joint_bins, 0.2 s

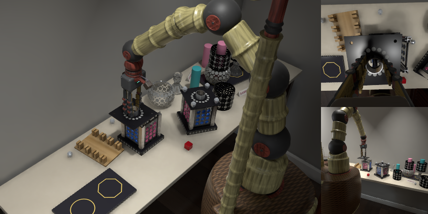R joints -23 14 28 91 0 46 5, 556 219 974, 0 -1 -100, 30 -95 1, 40. Torso joints 222. Base. Camera -546 819 2056, 63 -42 -65, -52 -85 5

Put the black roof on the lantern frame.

133 128 128 128 128 127 123 59 128 128 128 128
